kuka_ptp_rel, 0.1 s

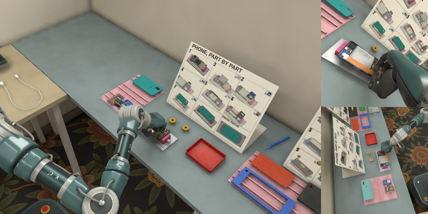R joints 26 69 -26 113 50 -68 39, 526 -332 871, 2 0 -100, 100 -9 2, 2, tips 17 34 106, 18 58 108, 6 45 63, -10 43 56, -22 42 50. Torso joints 630. Base. Camera -52 -857 1798, 54 46 -71, 65 -76 0

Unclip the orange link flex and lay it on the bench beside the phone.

PTP_REL {A1 -4.30, A2 3.28, A3 0.86, A4 2.74, A5 -0.80, A6 2.77, A7 3.55}
GRIP(0.0)
